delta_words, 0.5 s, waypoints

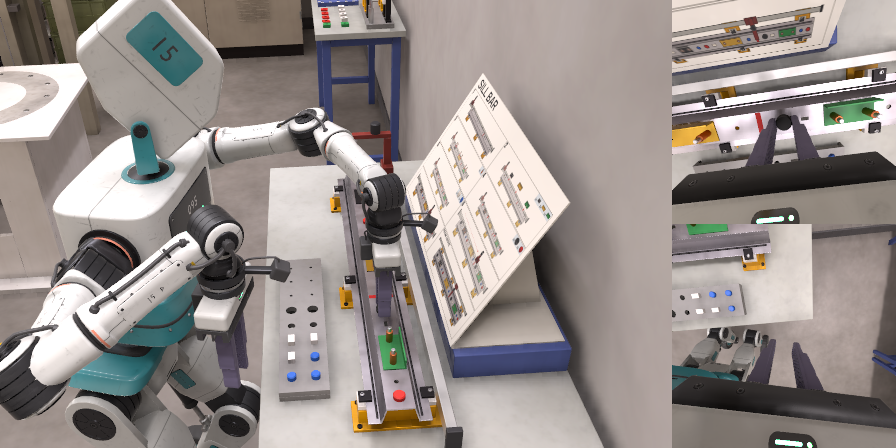R -177 767 764, 0 100 0, -17 0 -98, 31. L 69 881 1049, 0 100 0, 6 0 -100, 28. Base. Camera 982, -2 55 84, 100 3 0

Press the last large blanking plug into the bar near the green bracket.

R right 0 L up 2 tipaway 0 close 28 B500500500
